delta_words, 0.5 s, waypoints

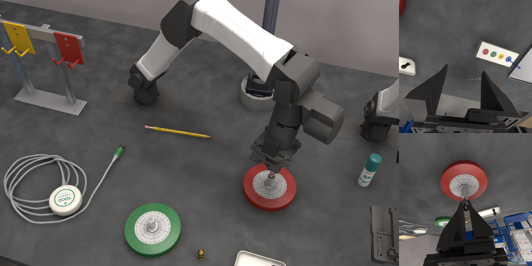R 150 748 518, -20 94 -27, 82 1 -57, 13. L 347 716 349, -2 100 3, 98 3 -22, 75. Camera 827, -1 77 64, 100 2 0

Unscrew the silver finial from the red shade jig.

R left 6 tipnear 1 ccw 65 close 2 L right 0
